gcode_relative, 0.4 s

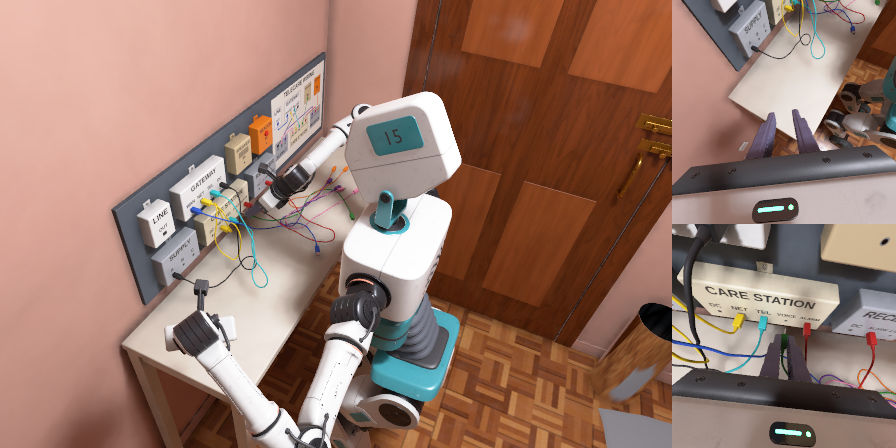R 552 -84 128, 65 1 -76, 2 -100 0, 12. L 330 419 234, 38 -45 -81, -77 -64 0, 31. Base. Camera -147 877 1117, 29 -70 -66, -90 -43 6

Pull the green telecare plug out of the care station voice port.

T1 G91 G1 X-45.9 Y-35.5 Z32.5 A0.3 B0.2 C-4.2 S0.0
